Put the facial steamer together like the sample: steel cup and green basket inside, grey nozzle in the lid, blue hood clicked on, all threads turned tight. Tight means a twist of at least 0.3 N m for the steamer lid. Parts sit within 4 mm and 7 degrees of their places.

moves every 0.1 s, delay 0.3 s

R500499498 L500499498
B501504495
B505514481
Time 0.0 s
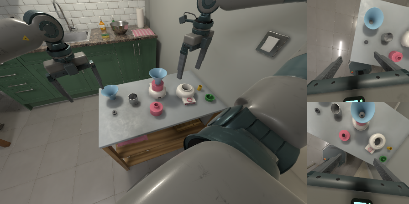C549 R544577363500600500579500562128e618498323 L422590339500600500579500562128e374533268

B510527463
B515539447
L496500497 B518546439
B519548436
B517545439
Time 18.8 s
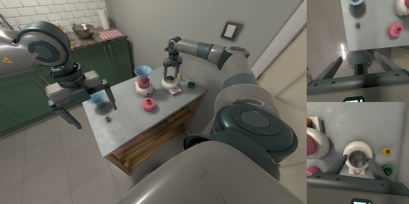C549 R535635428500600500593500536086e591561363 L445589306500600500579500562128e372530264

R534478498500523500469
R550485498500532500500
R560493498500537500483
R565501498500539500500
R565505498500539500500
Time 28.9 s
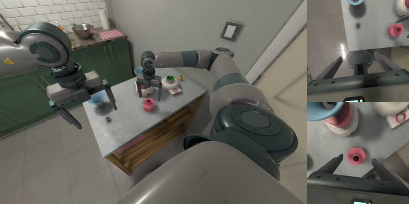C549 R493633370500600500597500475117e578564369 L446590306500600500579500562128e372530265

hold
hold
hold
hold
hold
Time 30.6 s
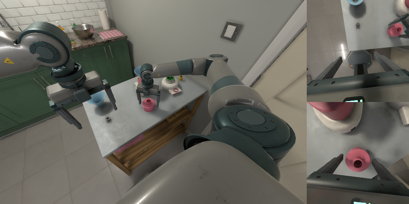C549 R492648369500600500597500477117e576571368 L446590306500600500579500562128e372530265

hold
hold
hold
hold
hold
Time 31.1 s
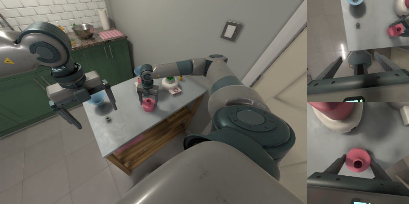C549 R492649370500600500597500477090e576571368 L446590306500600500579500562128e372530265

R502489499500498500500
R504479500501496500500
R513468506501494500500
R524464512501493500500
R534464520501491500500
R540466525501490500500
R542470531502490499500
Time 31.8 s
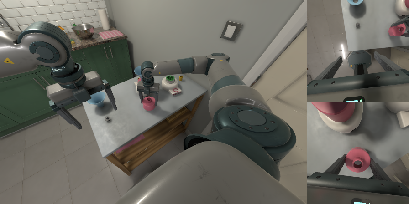C549 R493643370500600501598500480090e578569368 L446590306500600500579500562128e372530265

R542472535502490499500
R540475538502490499500
R539477541501489499500
R536479544502489500500
R534480546502490500500
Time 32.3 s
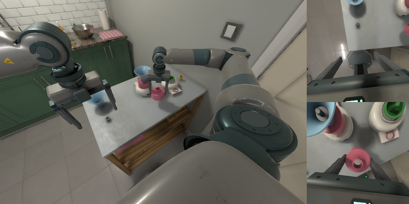C549 R510629382500600502600500495090e593561363 L445590306500600500579500562128e372530265

R532482548502490500500e506492497
R529483551502490500500e501492500
R525486553502489500500
R521489554503490500500
R516495549503491499500
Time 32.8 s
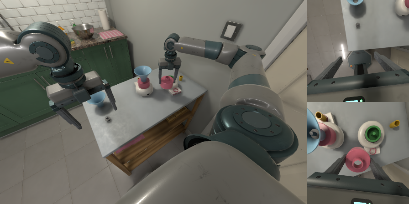C549 R525621402499600504599501511090e601556358 L445590306500600500579500562128e372530265

R511501541503492499500
R506507526502494499500
R502510512
R500507503501498500500
hold
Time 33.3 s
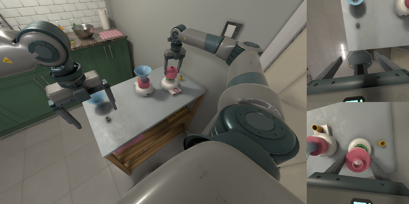C549 R535617424498600505597500525090e597555361 L445589306500600500579500562128e372530264

hold
hold
R499499498
hold
hold
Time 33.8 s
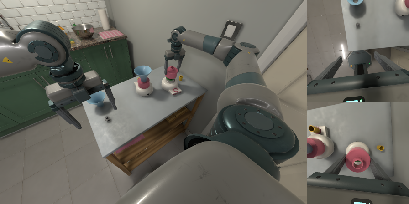C549 R535620427498600506596500529090e596556361 L445589306500600500579500562128e372530264

hold
R500503498
R500509497
R501514497
R500515497
R500515498
R500514498
R500511499
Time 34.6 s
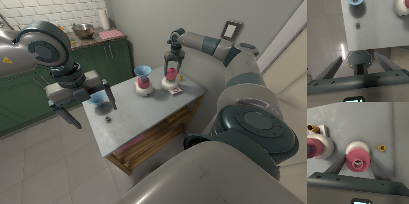C549 R535623427498600506596500529090e596557361 L445589306500600500579500562128e372530264

R500507499
R499503501
R499501502
R499501502
R499501500499500500500
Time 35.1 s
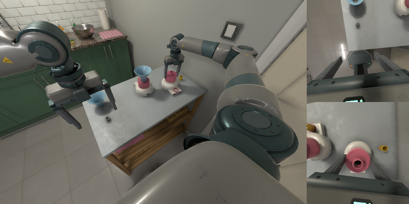C549 R535629427498600506596500529090e596558361 L445589306500600500579500562128e372530264

R499502499497500499500
R500503499495500498500
R500505498495500498500
R500505498
hold
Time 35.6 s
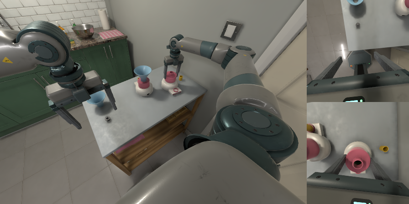C549 R535630428498600505596500528090e594559362 L445589306500600500579500562128e372530265

R500503498
hold
hold
R500503498499515500500
R500503498499531500500
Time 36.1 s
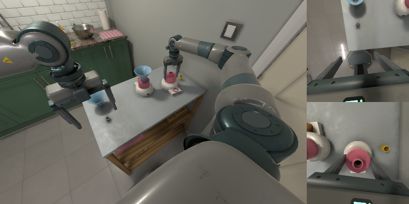C549 R535632428500600501596500528090e591560364 L445589306500600500579500562128e372530265

R500503498499548500500
R500503498500558500500
R500503498500564500500e496501502
R500503498500566500500
R500503498500566501500
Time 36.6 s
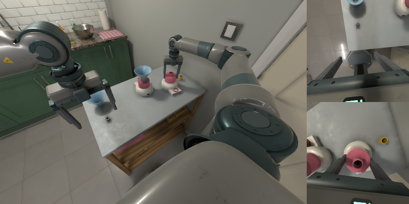C549 R535632428500600501600500491090e591560364 L445589307500600500579500562128e372530265

R500503498500566501500
R500502498500566501500
R500502498500566501500
R500502498500566501500e499499501
R500502498500566501500
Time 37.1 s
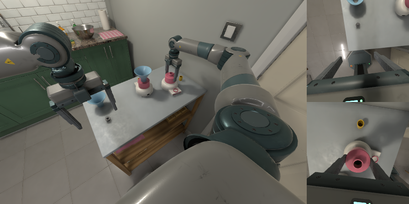C549 R535633428501600500548500412090e591561364 L445590306500600500579500562128e372530265

R500502498500566501500
R500502498500566500500
R500502498500566500500
R500502498501566500500
R500501499501566500500
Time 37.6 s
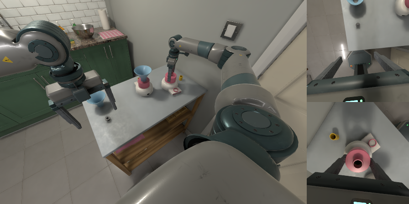C549 R535632428500600500453500412090e591560364 L445589306500600500579500562128e372530265

R500501499501566500500
R500501499501566500500
R500501499501566500500
R500501499500567500500e497501501
R500501499500567500500
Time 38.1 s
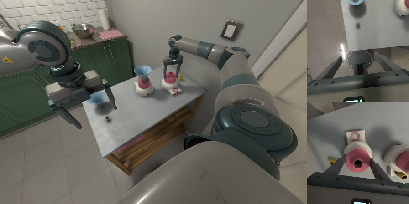C549 R535632428500600500401500490090e591561363 L445589306500600500579500562128e372530265

R500501498500566500500
R500501498500566500500
R500500498500566500500
R500500498500565500500
R500500498500559500500e497500502
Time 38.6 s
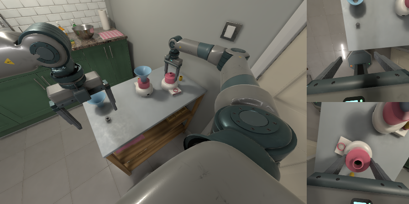C549 R535633428500600500437500578090e591562363 L445590306500600500579500562128e372530265

R500500498500550500500
R500500498500534500500
R500500498500519500517
hold
hold
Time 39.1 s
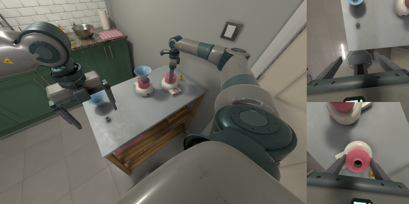C549 R535633428500600500519500598090e591562363 L445590306500600500579500562128e372530265

hold
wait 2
R500498499500485500500
R500499499500469500500
R500499499500451500500
R500499498500441500500
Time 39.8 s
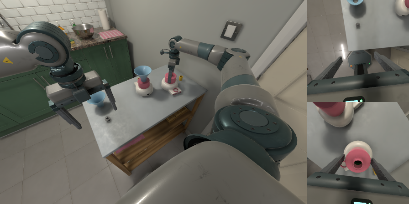C549 R535633427500600500529500596107e592562363 L445589306500600500579500562128e372530264

R500498498500434500500
R499498498500432500500
R499498499501432500500
R500499499501432500500e497498502
R500499499501432500500
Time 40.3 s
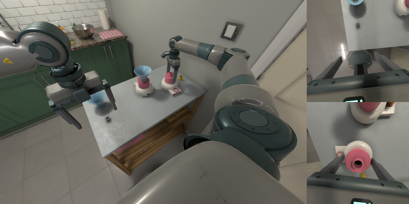C549 R535633427500600500462500592107e591562363 L445589306500600500579500562128e372530264

R500498499500432500500
R500498498500432500500
R500498498500432500500
R500499498500432500500
R500499499500432500500
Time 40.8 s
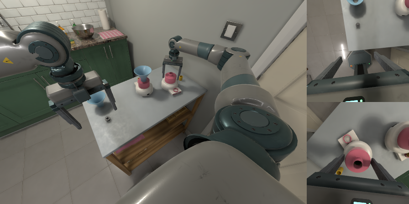C549 R535633428500600500401500515107e591561363 L445589306500600500579500562128e372530264

R500499499500432500500
R500498499500431500500e497496502
R500498498500431500500
R500498498500432500500
R500498498500432500500
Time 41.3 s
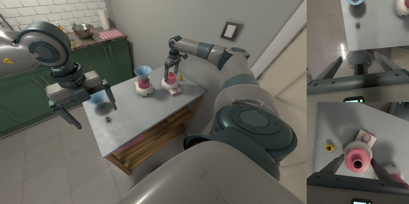C549 R535633428500600500436500423107e591561363 L445589306500600500579500562128e372530264

R500498499500434500500
R500499499500441500500
R500499499500452500500
R499499499500469500500
hold
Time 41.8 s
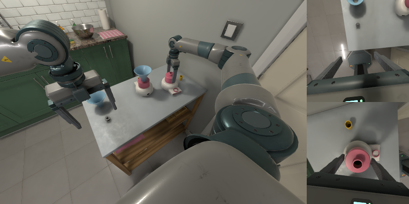C549 R535632427500600500533500406107e591560363 L445589306500600500579500562128e372529264

hold
R500498498500500500475
hold
hold
hold
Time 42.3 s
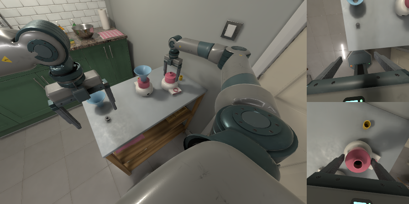C549 R535632428500600500571500429107e591560363 L445589306500600500579500562128e372529264

hold
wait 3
R500500499500501500500
R500504499500508500500
R500508499500518500500
R500509499500537500500
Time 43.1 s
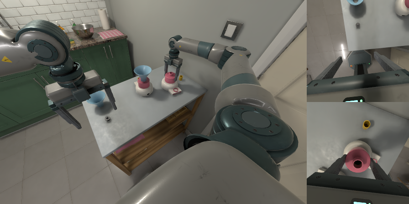C549 R535632428500600500571500429090e591560363 L445589306500600500579500562128e372529264

R500509499500553500500
R500509499500564500500
R500509499500568500500e499501500
R500509498500569500500
R500509498500570500500
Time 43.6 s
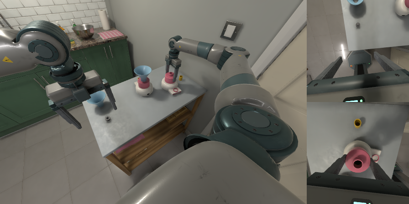C549 R535633428500600500541500409090e591561364 L445589307500600500579500562128e372530265

R500509498500570500500
R500509498500569500500
R500509498500569500500
R500509498500569500500
R500508498500570500500
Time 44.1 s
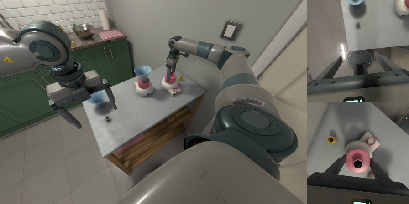C549 R535633428500600500443500418090e591561364 L445589307500600500579500562128e372530265

R500508498500569500500
R500508498500569500500
R500508498500569500500e498500501
R500508498500570500500e498500501
R500508498500570500500
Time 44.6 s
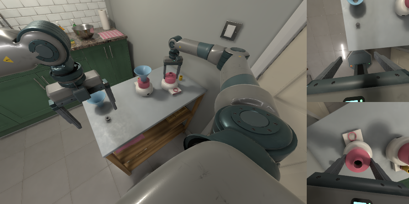C549 R535633428500600500400500507090e591562364 L445589307500600500579500562128e372530265

R500508498500570500500
R500507498500568500500
R500507498500560500500
R500507498500550500500
R499507498500537500500
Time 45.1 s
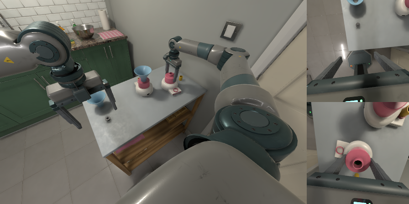C549 R535633428500600500455500590090e591562364 L445589307500600500579500562128e372530265

R499507498500526500500
R499507498500516500500
hold
hold
hold
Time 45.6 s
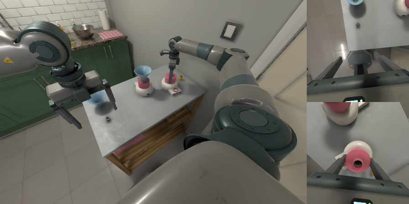C549 R535634428500600500522500598090e591562364 L445589307500600500579500562128e372530265

R500503498499503500500
R500501498499501500518
R500500498
R500499498499500500500
hold
R500495498 L500499496
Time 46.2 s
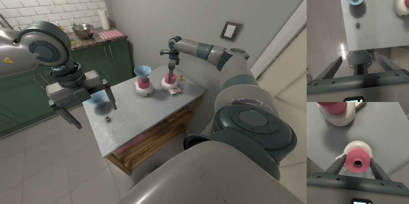C549 R535634428500600500525500597105e591562363 L445589307500600500579500562128e372530265

R500488498500498500500 L501499491
R500478498500495500500 L502499486
R499464496501490500500 L503499483
R497454491501487500476 L503499481
R490451478500484500500 L503500481
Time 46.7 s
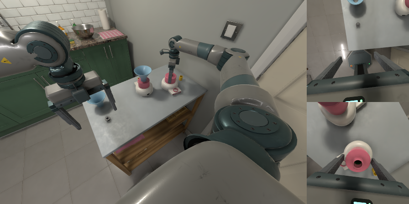C549 R535632427500600500524500597108e591562363 L446589305500600500579500562128e372530264

R482455464500482500460 L502500483
R474466451500481500476 L501500489
R469477444500480500474e503492499
R464487442499480500500
R461494442499480500500
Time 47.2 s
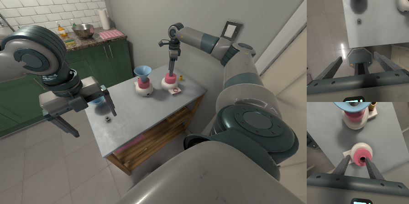C549 R531614420500600501502499600060e593557362 L447589298500600500579500562128e370529262

R457500443499480500500
R454503444499480500500
R452506446499480500500
R451508448499481500500
R450510451499481500500e462507515
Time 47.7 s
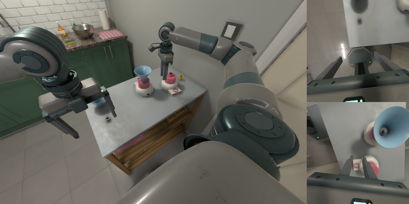C549 R515610396500600501472499596037e593555363 L447590298500600500579500562128e370529262

R449511453499481500500e455506516
R447512455499480501500
R446513457499480501500
R445513459499481501500
R444514461500484500500
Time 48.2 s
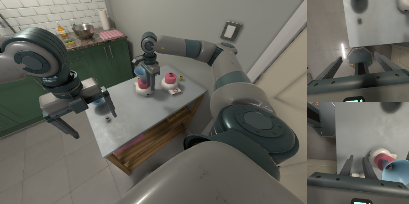C549 R493614375501600501446500584037e579558369 L447589298500600500579500562128e370529262

R442516463500489500500
R441516466
R440517469
R440517471
R439519473e436511492
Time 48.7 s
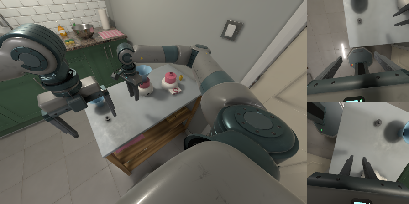C549 R469620358500600500427500568037e554562374 L447588298500600500579500562128e371528262

R438520475
R439520479
R443521483
R452521488
R463522492
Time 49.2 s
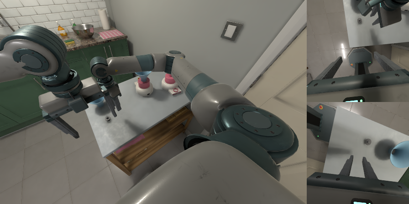C549 R442629347501600500427501568037e526568372 L447589298500600500579500562128e371529263

R478519496
R490515498
R498509499
hold
hold
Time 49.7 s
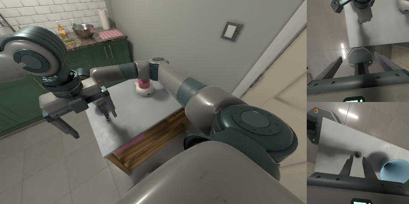C549 R425638343501600500427501568037e507574366 L447589298500600500579500562128e371529263

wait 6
R501499500
hold
hold
hold
R501506499
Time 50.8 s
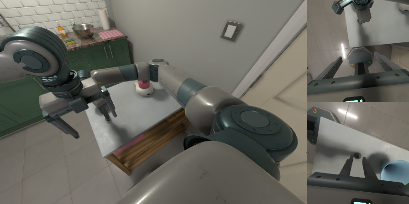C549 R425640343500600500427500568037e507575365 L447589298500600500579500562128e371529263

R501513499
R501520499
R500521499
R500516499
R501510499
R501504500
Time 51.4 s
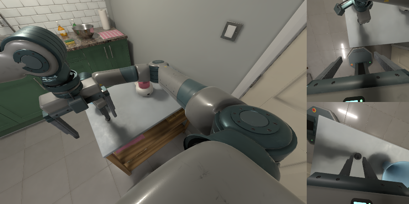C549 R425644343500600500427500568037e507577365 L447589298500600500579500562128e371529263

hold
hold
R500499499500500500472
hold
hold
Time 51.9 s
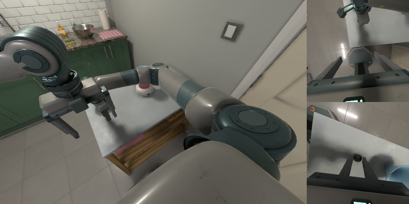C549 R425649343500600500427500568037e507580364 L447589298500600500579500562128e371529263

hold
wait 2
R504491500
R509483503
R522476509
R535475514
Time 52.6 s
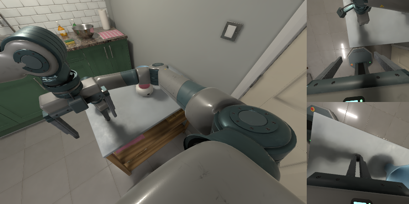C549 R425649343500600500427500568013e507580364 L447589298500600500579500562128e371529263

R546476520
R552477524
R555478528
R556479529e558482512
R556480531e558482509
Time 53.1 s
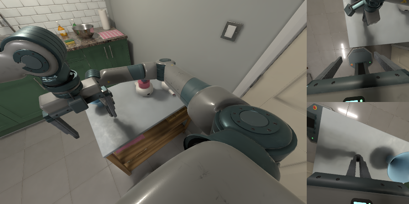C549 R435641347500600500427500568013e518575369 L447589298500600500579500562128e371529263

R555481531
R554481533
R553482534
R552482535
R552482535
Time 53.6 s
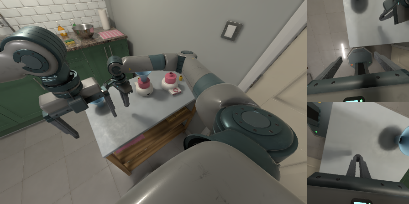C549 R459632361499600500427500568013e543568374 L447589298500600500579500562128e371529263

R551482537
R551482538
R550484539
R550484539
R549484540e535488489
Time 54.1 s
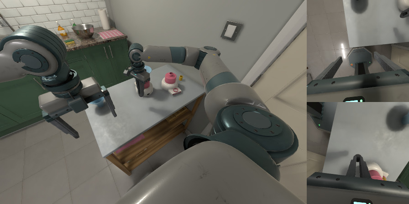C549 R482624376500600500427500568013e567563372 L447589298500600500579500562128e370529262

R548484541e529488490
R547485542e524489491
R547486543
R546487544
R545487546
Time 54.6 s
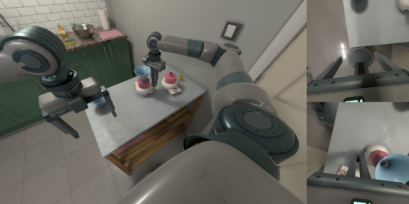C549 R504618394500600499427500568013e584558367 L447589298500600500579500562128e370529262

R544488546
R541490545
R535495540
R528500534
R517505522
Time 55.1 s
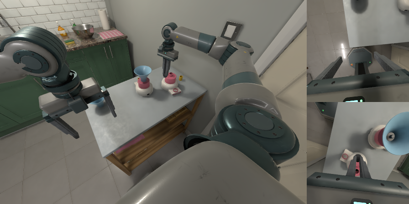C549 R524613414500600499427500568013e591555364 L447590298500600500579500562128e370529262

R508508511
R502507502
R500503499
hold
hold
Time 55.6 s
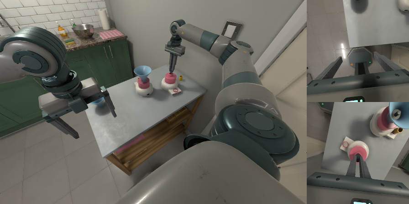C549 R535613428500600499427500568013e591555364 L447590298500600500579500562128e370529262

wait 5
R499498498
hold
hold
R499500498
R500502498
R500505498
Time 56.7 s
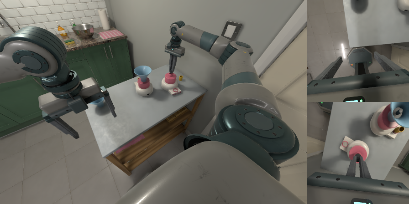C549 R535615428500600500427500568013e591556364 L447590298500600500579500562128e370529262

R500507498
R500507499
R500507499
R500506499
R499505498
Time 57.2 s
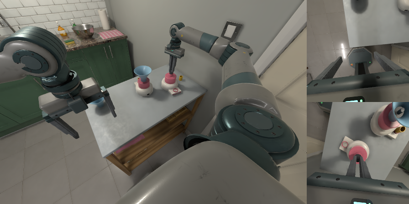C549 R535617427500600500427500568013e591556364 L447590298500600500579500562128e370529262

R500503498
hold
hold
hold
R500499499500500500518
